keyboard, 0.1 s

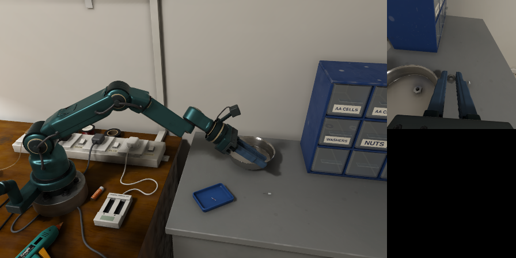R 191 508 646, 83 53 -16, -18 0 -98, 17. Camera 579, 0 53 85, 100 0 0

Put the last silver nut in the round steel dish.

> f3 w21 q1 x17
